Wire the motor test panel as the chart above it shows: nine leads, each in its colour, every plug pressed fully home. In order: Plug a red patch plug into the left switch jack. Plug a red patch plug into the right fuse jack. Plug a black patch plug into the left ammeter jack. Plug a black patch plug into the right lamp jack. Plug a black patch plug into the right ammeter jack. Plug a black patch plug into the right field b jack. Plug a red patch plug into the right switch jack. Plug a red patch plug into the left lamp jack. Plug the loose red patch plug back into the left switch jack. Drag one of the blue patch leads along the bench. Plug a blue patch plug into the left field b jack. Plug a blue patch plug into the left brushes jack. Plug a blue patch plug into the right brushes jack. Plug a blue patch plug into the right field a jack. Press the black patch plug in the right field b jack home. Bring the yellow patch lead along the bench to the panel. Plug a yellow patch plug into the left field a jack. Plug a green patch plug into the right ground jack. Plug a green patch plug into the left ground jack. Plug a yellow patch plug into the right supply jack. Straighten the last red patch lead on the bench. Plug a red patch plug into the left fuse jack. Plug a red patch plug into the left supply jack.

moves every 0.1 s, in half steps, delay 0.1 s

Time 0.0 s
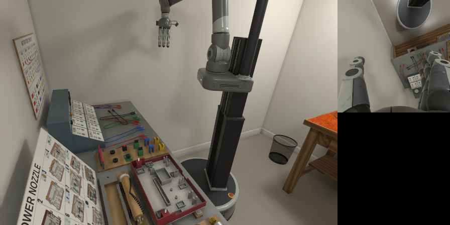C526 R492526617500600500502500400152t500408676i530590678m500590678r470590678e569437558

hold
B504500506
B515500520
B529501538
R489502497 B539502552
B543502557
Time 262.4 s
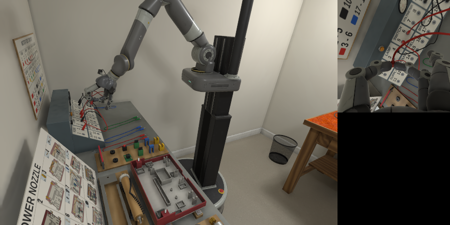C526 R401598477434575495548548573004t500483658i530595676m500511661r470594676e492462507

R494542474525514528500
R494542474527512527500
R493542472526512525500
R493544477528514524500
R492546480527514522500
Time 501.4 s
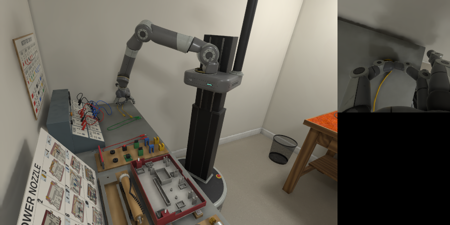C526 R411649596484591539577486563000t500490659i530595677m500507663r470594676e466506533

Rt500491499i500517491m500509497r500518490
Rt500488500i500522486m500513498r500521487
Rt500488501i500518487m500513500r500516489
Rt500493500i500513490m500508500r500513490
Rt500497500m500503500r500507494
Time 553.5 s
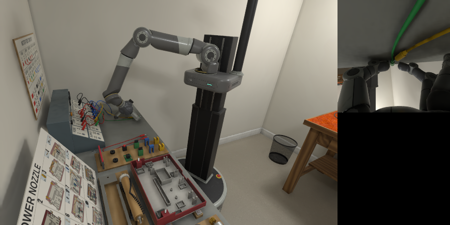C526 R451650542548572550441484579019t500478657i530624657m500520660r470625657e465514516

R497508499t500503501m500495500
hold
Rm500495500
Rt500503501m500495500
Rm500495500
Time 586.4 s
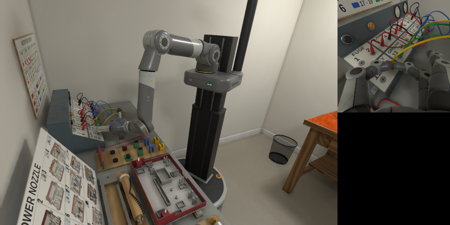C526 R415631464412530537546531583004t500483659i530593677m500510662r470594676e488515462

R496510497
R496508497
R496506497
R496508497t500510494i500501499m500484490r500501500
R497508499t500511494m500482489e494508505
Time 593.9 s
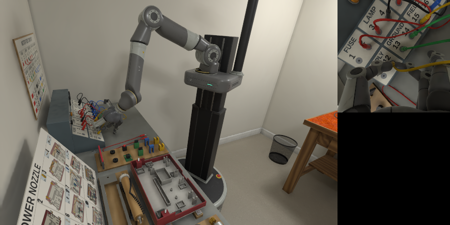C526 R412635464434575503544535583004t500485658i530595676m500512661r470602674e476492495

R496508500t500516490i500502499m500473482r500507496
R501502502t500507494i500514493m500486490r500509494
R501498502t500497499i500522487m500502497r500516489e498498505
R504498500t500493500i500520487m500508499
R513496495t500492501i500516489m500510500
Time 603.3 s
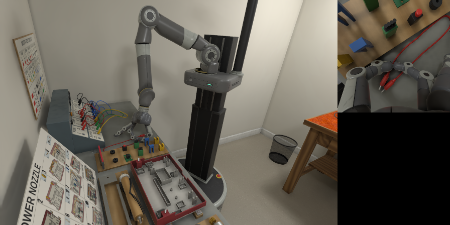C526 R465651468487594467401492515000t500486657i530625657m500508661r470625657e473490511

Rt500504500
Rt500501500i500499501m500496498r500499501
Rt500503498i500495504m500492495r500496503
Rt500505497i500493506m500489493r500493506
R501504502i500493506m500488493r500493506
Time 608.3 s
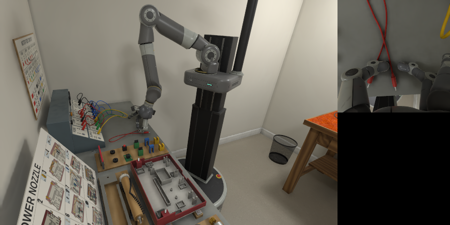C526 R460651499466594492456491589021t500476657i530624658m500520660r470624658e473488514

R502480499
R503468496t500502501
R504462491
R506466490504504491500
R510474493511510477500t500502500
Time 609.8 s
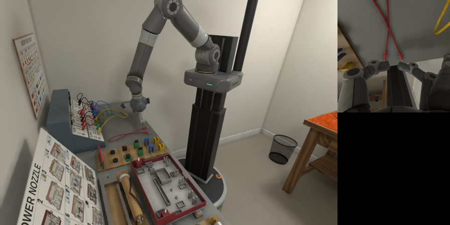C526 R467633494516597516471489595019t500478658i530625657m500520660r470625657e498477473

R510482493516512469500
R507488496511508478500
hold
hold
hold
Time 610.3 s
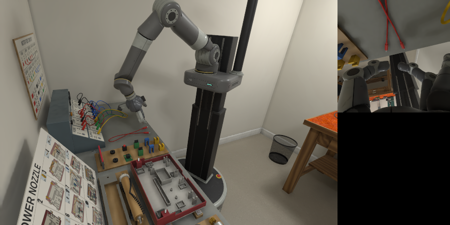C526 R470629492537590524477484596019t500478658i530625657m500520660r470625657e497484468

hold
hold
R503522496503506487500
R505542493503512476500
R504552491504512473500
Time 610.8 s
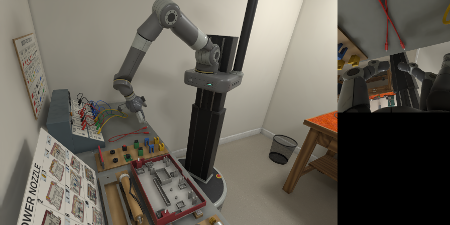C526 R470631492541588523478484596019t500478658i530625657m500520660r470625657e495487468

R504550494504512473500
R508550494504514473500
R507550492503512476500
R503542496502508486500
R502532499
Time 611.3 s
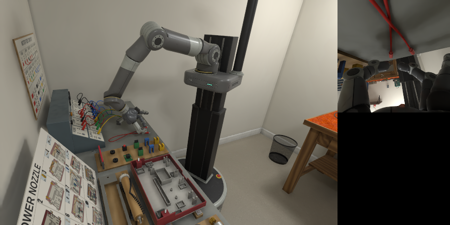C526 R472644490565573521486484598019t500478658i530625657m500520660r470625657e482512470

R502524499
R500518500
R498512501
R498508501
R497508504t500503501m500495500
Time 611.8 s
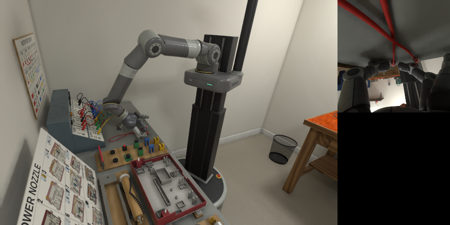C526 R473650489567572520487485598018t500479657i530625657m500520660r470625657e480518471

R497508504t500503501
hold
Rt500503501m500495500
Rm500495500
Rt500502501m500495500
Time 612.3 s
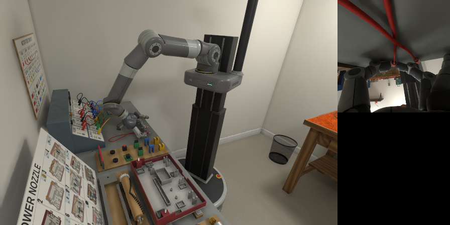C526 R473651489566572519487486598010t500482657i530625657m500515660r470625657e480518471

Rt500503501m500501500
Rt500503501m500501500
Rt500499501m500498499r500499501
Rt500499500i500495504m500493497r500495504
R500502504t500499500i500493506r500493506
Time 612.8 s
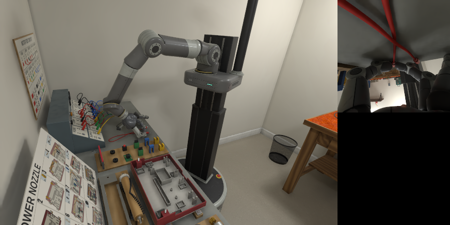C526 R473651489566572519487485598006t500485657i530625657m500513660r470625657e480518471

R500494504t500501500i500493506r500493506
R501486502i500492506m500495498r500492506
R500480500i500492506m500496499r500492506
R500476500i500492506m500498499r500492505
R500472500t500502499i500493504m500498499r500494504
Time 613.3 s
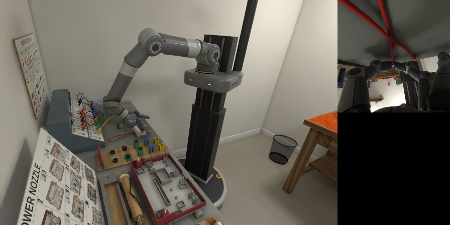C526 R473648490566572520487485598005t500482657i530614665m500510660r470614665e481516471

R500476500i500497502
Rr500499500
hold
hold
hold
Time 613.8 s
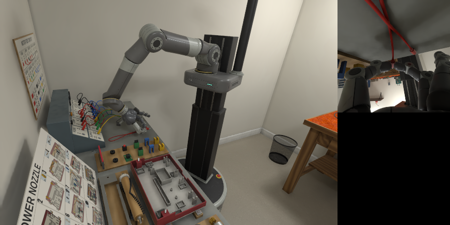C526 R473644490566572520487485598005t500483657i530609669m500511660r470608669e482512471

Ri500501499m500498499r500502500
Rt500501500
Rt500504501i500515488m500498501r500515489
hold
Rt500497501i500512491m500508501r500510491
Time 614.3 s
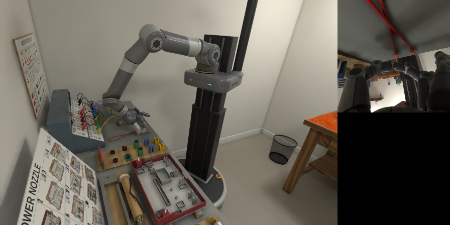C526 R473644490566572520487485598000t500485657i530612667m500508659r470613667e482512471

Rt500491501i500505496m500513500r500505496
Rt500491500
Rt500494500
hold
hold
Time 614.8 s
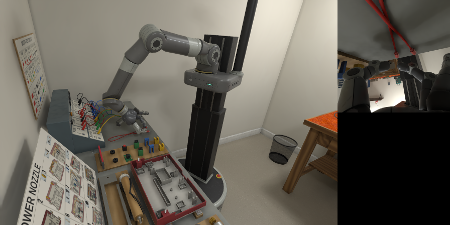C526 R473644490566572520487485598018t500479658i530624657m500520660r470625657e482512471

R500498500
R500488500
R500476500
R500468500
R500464500
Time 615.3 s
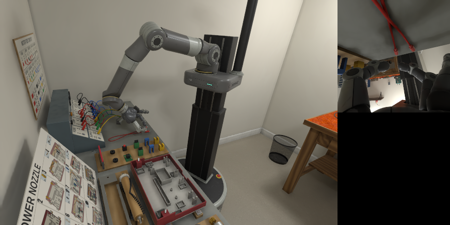C526 R473640490566572520487485598020t500478658i530624657m500520660r470625657e482509471

R501478502
hold
R498500501
hold
R501502502500498500500
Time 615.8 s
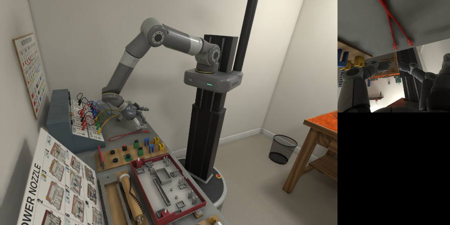C526 R472636490566572520487485598020t500478658i530624657m500520660r470625657e484505471

R503518505500490500500
R504534512500480500500
R505540513500476500500
R505540513500478500500
R504536507500488500500
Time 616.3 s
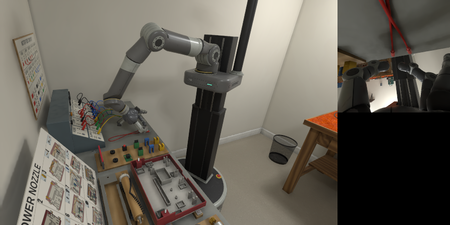C526 R473643493563572529473485595020t500478658i530624657m500521660r470625657e484510468

R501530502500496500500
R500524500
R500518500
R500512500
R500508500
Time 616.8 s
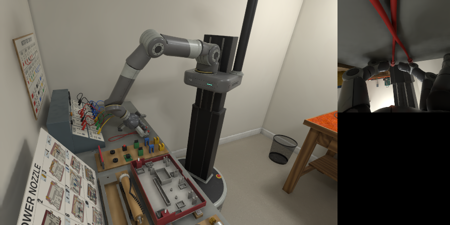C526 R473650493562572532469485594019t500478657i530624657m500521660r470625657e483517467

Rt500504501m500496500
Rt500505501m500495500
hold
Rm500495500
Rt500502501m500495500
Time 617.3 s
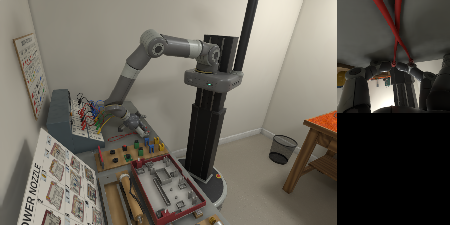C526 R473651493562572531469486594010t500483657i530624657m500516660r470625657e483517467

Rt500502501m500495500
Rt500502501m500495500
Rt500500501m500501500
Ri500499501m500497498r500499501
Rt500501499i500493506m500495497r500495504
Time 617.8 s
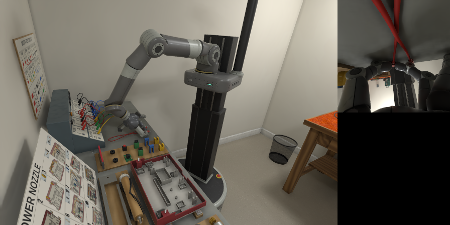C526 R473651493562572531470485594005t500484657i530624657m500513660r470625657e483517467

Rr500492507
R500498504i500492506r500492506
R500490504t500502500i500492506r500492506
R501482502i500492506m500496499r500493505
R500476500t500501500i500492505m500498499r500493505
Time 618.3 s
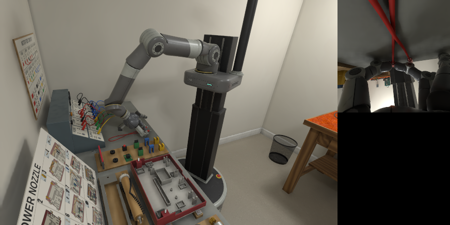C526 R473649493562572532470485594005t500483657i530615665m500511660r470614665e483516467

R500472500i500494504
R500474500t500502499i500497502m500497499r500497501
R500484500i500501500r500500499
hold
hold
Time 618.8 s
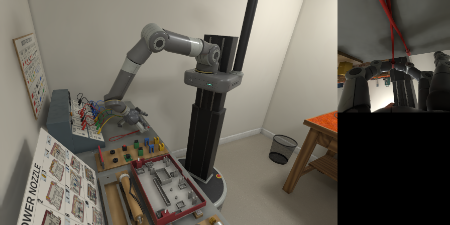C526 R473643493562572532470485594005t500483658i530609669m500511660r470609669e485511467

hold
Ri500501499
hold
hold
hold
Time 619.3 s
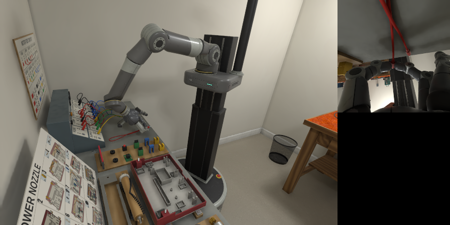C526 R473644493562572532469485594005t500483658i530610668m500511660r470610668e485511467

hold
R500498500
R500496500t500504498i500499500m500495497
R501492502t500506497i500496503m500491495r500496503
R501488502t500507496i500492505m500490494r500495504
R500482500i500492505r500493504
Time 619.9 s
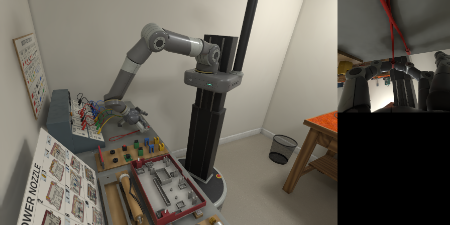C526 R473643493562572532470485594005t500484658i530610668m500511660r470609668e485510467

R498470496i500493504r500492505
R494448485500502504500i500495503r500492504
R492430471499502512500i500495502r500492504e529428499
R488432463495504521500t500508496m500488494e538414501
R487444466492508529500t500507496i500497501m500490494
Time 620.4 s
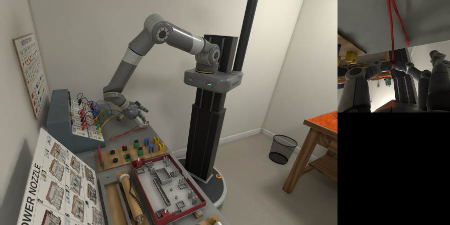C526 R472631490559575531471484594004t500484658i530600674m500511660r470598675e489499467

R486454469490510532500i500497501r500498501
R485460472490508532500m500489494
R486464473490508532500
R486466473490508532500
R485468476488508533500
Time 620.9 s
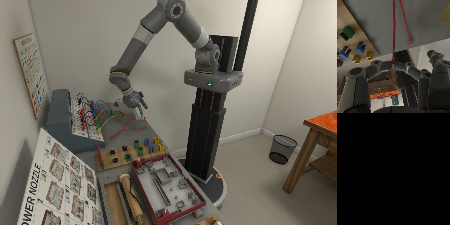C526 R468619481536592519483487598004t500484658i530595676m500511661r470595676e503477468

R485472476488508533500
R485474476488510533500t500508496m500488493
R485474476488510533500
R485476479488508533500t500509495m500486492
R485478479488508533500t500510494m500484490
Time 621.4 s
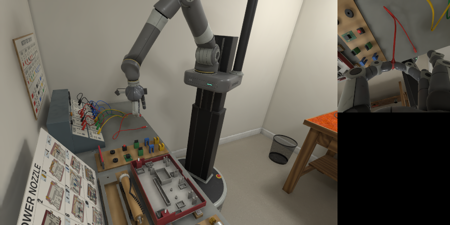C526 R463611474506600505495495600004t500484658i530595676m500511661r470595676e516462473

R484478477488510533500t500512493m500482489
R483480475487510531500t500513492m500480487
R481480476487510531500t500512493i500499501m500482489
R479482477488512533500t500510494m500484490r500499500
R477482476488512533500t500509494i500498501m500486491
